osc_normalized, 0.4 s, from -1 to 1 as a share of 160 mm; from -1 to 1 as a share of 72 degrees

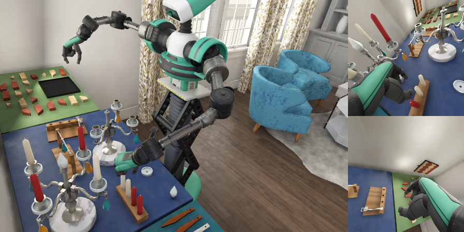R 498 -301 415, 3 5 -100, 83 -56 0, 24, tips 15 20 124, 15 74 125, 6 44 74, -10 41 66, -22 40 59. L 520 356 194, -16 -19 -97, -71 71 -3, 20, tips 15 -22 124, 15 -71 125, 6 -43 74, -10 -40 66, -21 -39 60. Base. Camera 836 988 891, -54 -66 -52, -80 59 9

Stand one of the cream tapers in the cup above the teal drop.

[0.000, 0.000, 0.000, 0.000, 0.000, 0.000, 0.50, 0.000, 0.000, 0.000, 0.000, 0.000, 0.000, 0.000, 0.000, 0.000, 0.000, 0.000, 0.000, 0.000, 0.000, 0.000, -0.011, 0.027, -0.244, -0.041, 0.056, 0.166, 0.59, 0.000, 0.000, 0.000, 0.000, 0.000, 0.000, 0.000, 0.000, 0.000, 0.000, 0.000, 0.000, 0.000, 0.000, 0.000, 0.000, 0.000, 0.000]
